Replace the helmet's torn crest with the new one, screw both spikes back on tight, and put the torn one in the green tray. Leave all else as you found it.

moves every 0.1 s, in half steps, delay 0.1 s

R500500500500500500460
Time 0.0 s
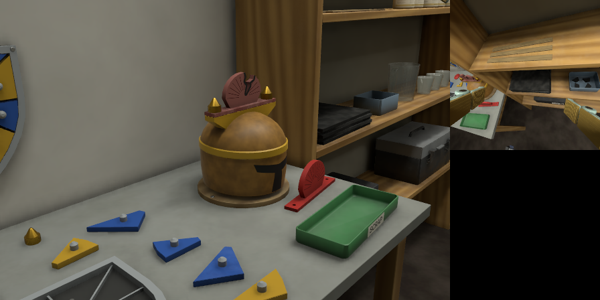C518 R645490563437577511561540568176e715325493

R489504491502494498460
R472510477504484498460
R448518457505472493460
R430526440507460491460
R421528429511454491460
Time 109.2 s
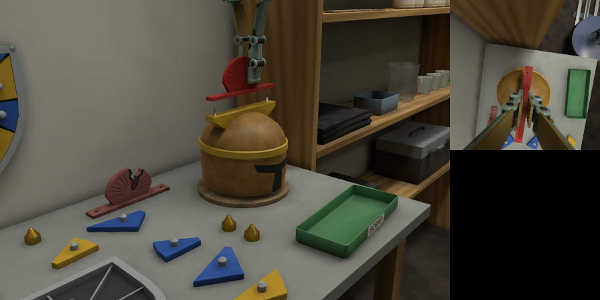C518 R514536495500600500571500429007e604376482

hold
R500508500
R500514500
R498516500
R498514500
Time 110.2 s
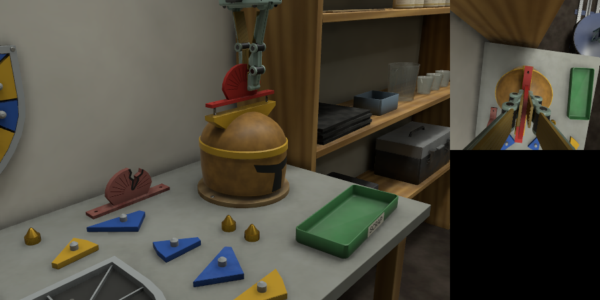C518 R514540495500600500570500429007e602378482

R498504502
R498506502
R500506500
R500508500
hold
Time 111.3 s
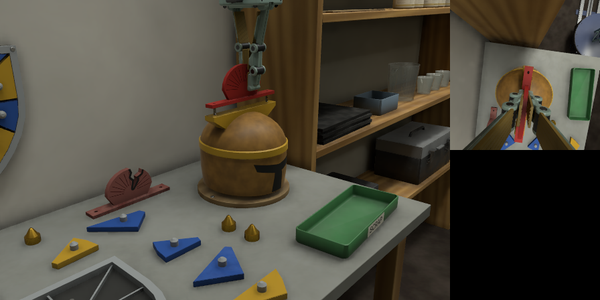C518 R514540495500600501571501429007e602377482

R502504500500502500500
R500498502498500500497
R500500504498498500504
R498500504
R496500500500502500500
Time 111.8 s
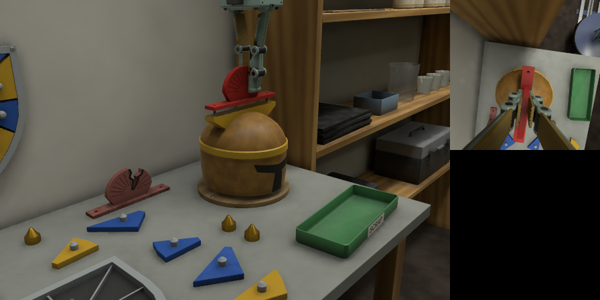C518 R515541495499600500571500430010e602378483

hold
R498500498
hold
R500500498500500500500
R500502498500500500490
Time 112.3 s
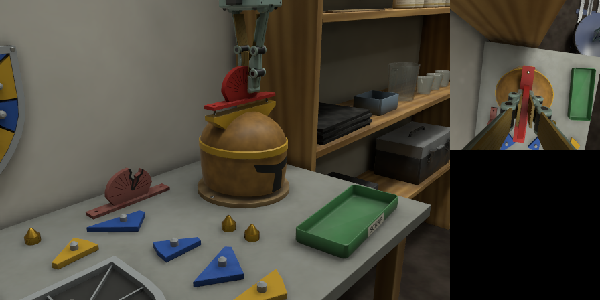C518 R514541495499600500571501429010e602378482

R502506500
hold
hold
hold
hold
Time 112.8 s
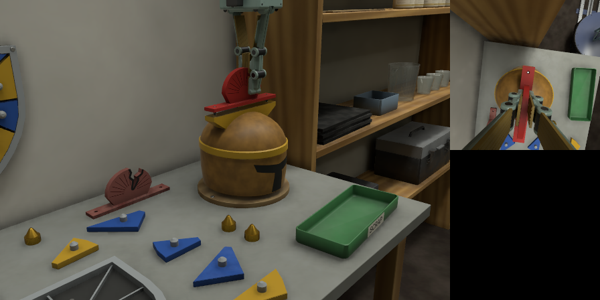C518 R514542495499600500571501429010e602378482

hold
R500504500
R500508500
R498512500
R500510500
R500508500
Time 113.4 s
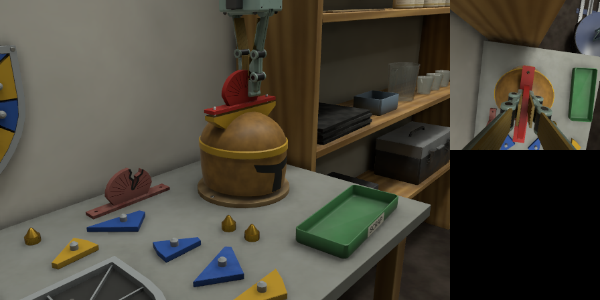C518 R514544495499600500571500429010e601379483

R500506500
hold
hold
hold
R500500500498500500531
hold
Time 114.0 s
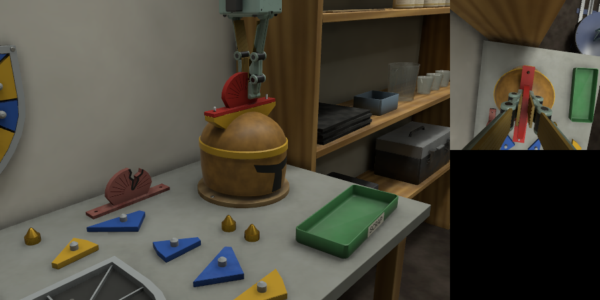C518 R514545495499600500571500429010e600380483

hold
hold
hold
hold
R500488500
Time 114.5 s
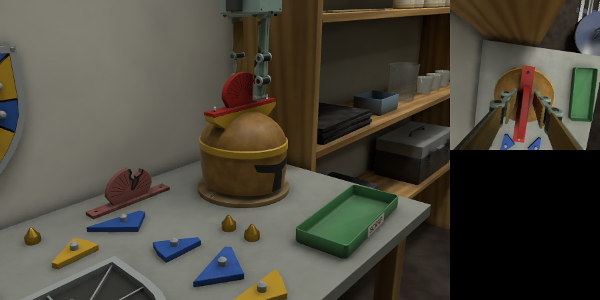C518 R514545495499600499571500429041e600380483

R500466500
R502434500
R500404500502500500500
R496402476502492498500
R484428435500476498500
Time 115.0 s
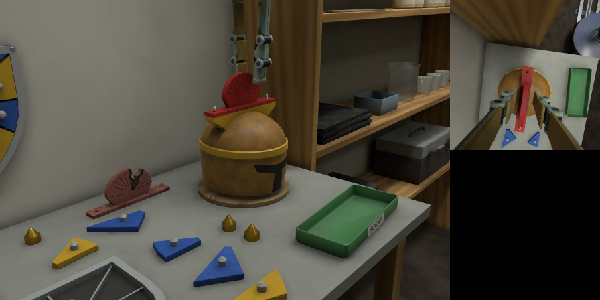C518 R514529495499600500571501430042e608371481

R472466396500464498500
R468492374502456498500
R466506367502452500500
R465512365500452500500
R468522370498454500500
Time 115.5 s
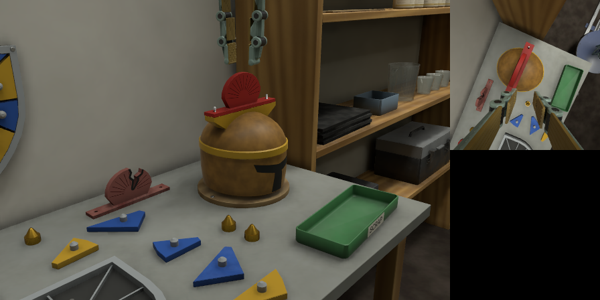C518 R507523466500600501591501460042e605373463

R468542376498454500500
R472570394496456500500
R479600422496464500500
R488624453496474502500
R494636478496482502500
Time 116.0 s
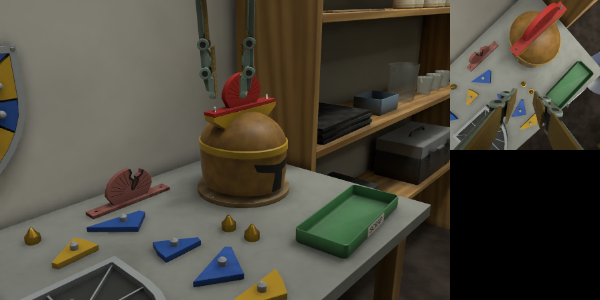C518 R501536441501600502600499493042e596384450

R498636496496486504500
R498638502496488504500
R500632502498490504500
R502620502498492502500
R502596502498494502500
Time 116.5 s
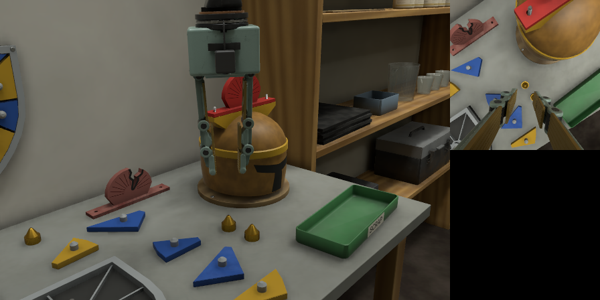C518 R500574438501600501600499508042e581408447

R500568502498494504500
R500538502
hold
R500502500
hold
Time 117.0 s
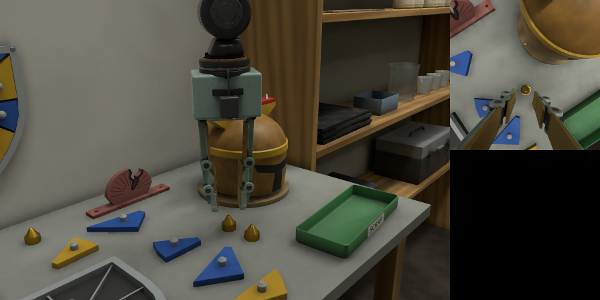C518 R500587438500600500599500511042e578414447

hold
R500516500500500500503
R500532500
R500544500
R502542500
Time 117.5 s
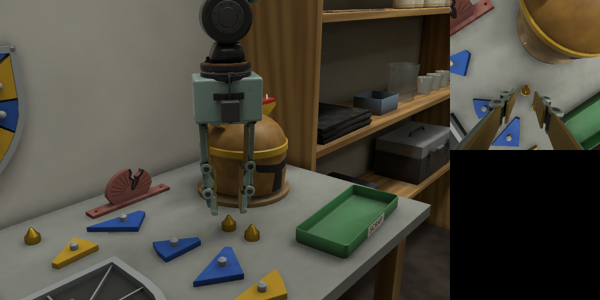C518 R500590438500600500599500511044e577416447

R502536500500500500500
R502530500
R500516500
R500504500
hold
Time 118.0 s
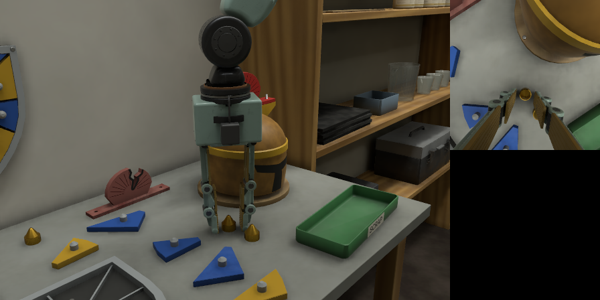C518 R500598438500600500599500511045e574422447

hold
R500500500500500500471
hold
hold
hold
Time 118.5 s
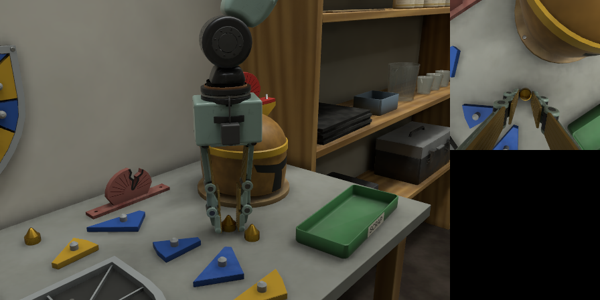C518 R500598438500600500599500511026e574422447

hold
hold
R500488500
R500466500
R500436500
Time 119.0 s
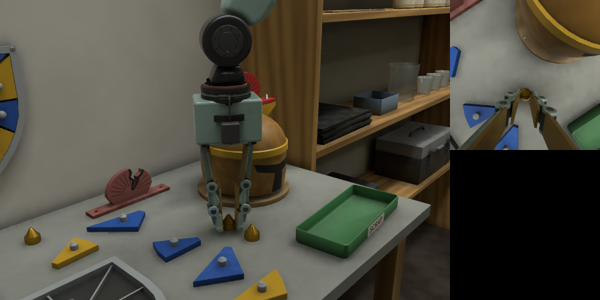C518 R500597438500600500599500511026e574422447

R500408500
R500388500
R500376500
R500372500
R500370500
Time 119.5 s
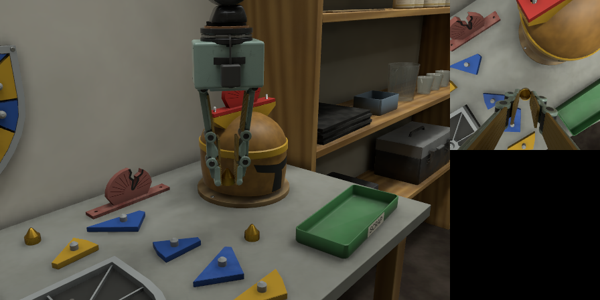C518 R500567438499600500599501511026e585400448

R500368502
R498368504
R496374520
R492382543
R487402572
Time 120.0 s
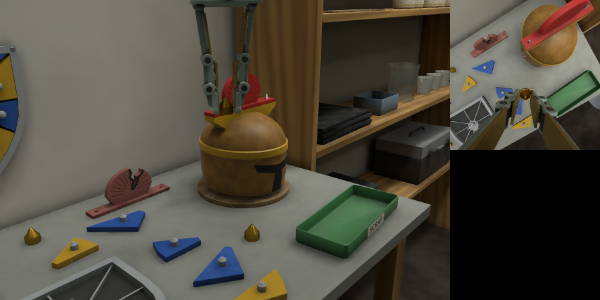C518 R499533442499600500599501512026e597383452

R483430600
R478460610
R480484606
R484496586
R490502563
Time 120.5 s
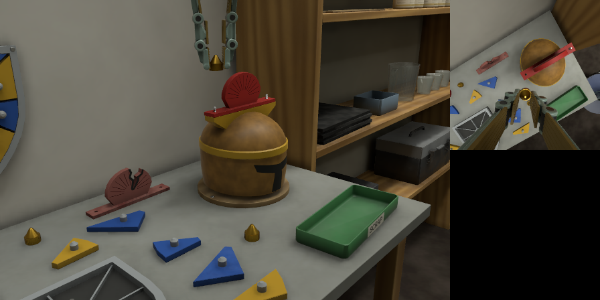C518 R495523465501600498599500511026e598381465

R495500537
R497500514504500502500
R500500502
hold
hold
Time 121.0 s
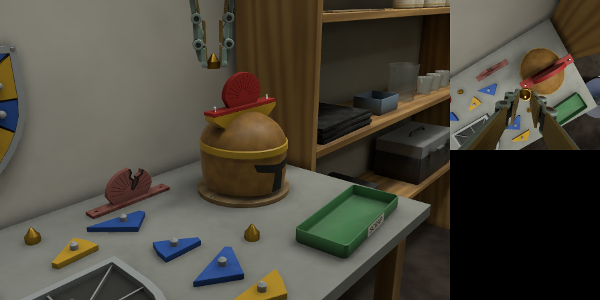C518 R494523472500600500599500511026e598381469

R498524502
R499550506
R499576506
R500576502
R500564500
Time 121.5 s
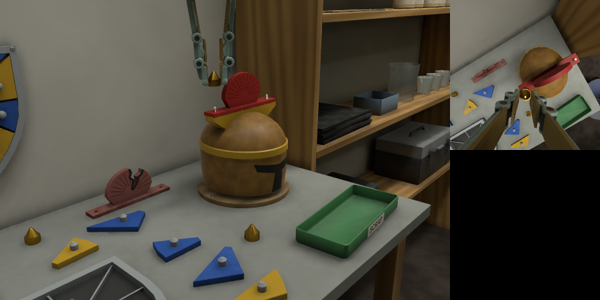C518 R494537473500600500599500511026e593388469

R500542500
R500520500
hold
hold
hold
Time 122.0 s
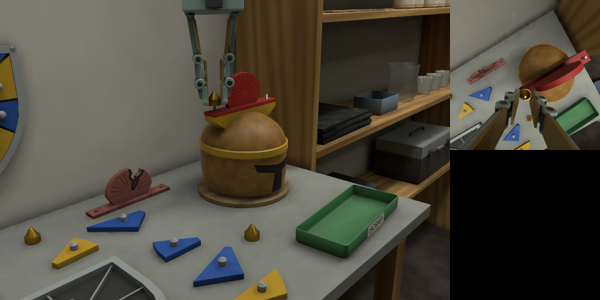C518 R494543473500600500599500511026e591390469

R500500500
R500502500
hold
R500506500
R500506500
R500508500
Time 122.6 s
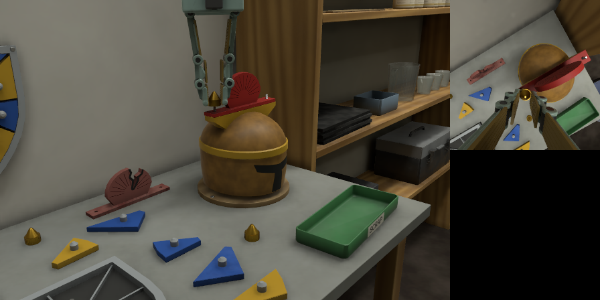C518 R494543473500600500599500511026e590391469

R500508500
R500508500
R500506500
R500502500
hold
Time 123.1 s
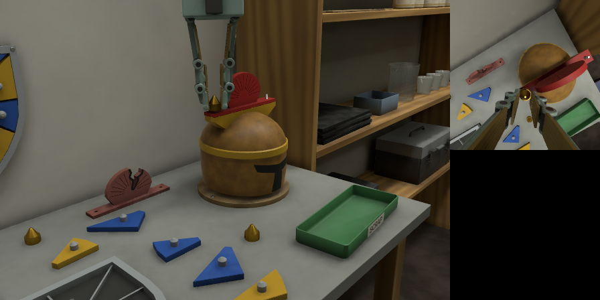C518 R494545473500600500599500511025e590392469

hold
R498500500500534500500
R496500500500568500500
R496500502500582500500
R496500502500582500500
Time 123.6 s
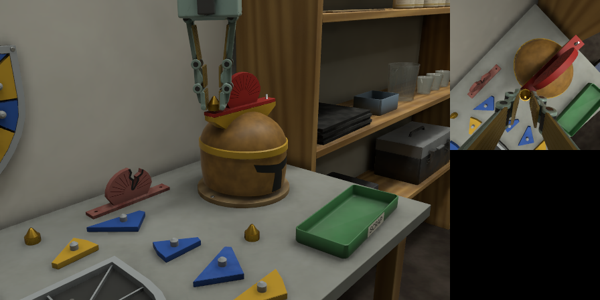C518 R493545473500600500596500472025e589392469

R496500502500582500500
R496500502500582500500
R498500502500582500500
R498500502500582502500
R498500504500582502500
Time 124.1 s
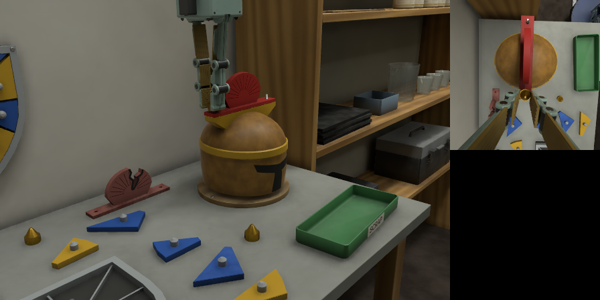C518 R493546474500600500551500414025e589393470

R498500504500584500500
R498500504500582500500
R500500504500576500500
R500500502500550500500
hold
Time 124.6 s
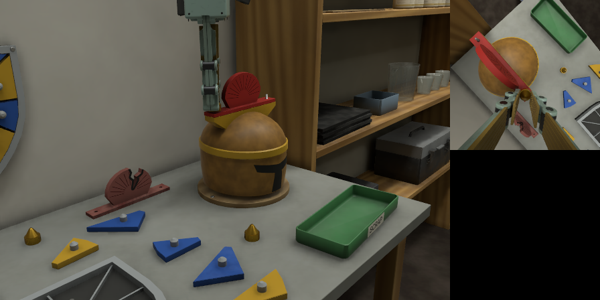C518 R492546475500600500486500401025e589393470

hold
hold
R500500500500498500510
R500500500500490500508
R498500498500462500500
R498500496500436500500
